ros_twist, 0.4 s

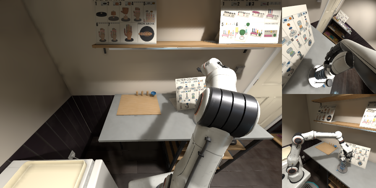R 493 -480 1113, 1 -1 -100, -7 -100 1, 17, tips 22 47 177, 33 86 178, 8 86 178, -14 57 94, -30 56 84. Base. Camera 28 139 1553, 81 -14 -57, -17 -99 0

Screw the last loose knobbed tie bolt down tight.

twist: {linear: {x: 0.002, y: -0.003, z: 0.002}, angular: {x: 0.00, y: -0.01, z: -1.45}}
gripper: {position: 0.000}
thumb: {thumb_x: -0.001, thumb_y: 0.003, thumb_z: 0.000}
index: {index_x: 0.000, index_y: 0.000, index_z: 0.000}
middle: {middle_x: 0.000, middle_y: 0.000, middle_z: 0.000}
ring: {ring_x: 0.000, ring_y: 0.000, ring_z: 0.000}
little: {little_x: 0.000, little_y: 0.000, little_z: 0.000}
cmd_vel: {linear: {x: 0.000, y: 0.000}, angular: {z: 0.000}}
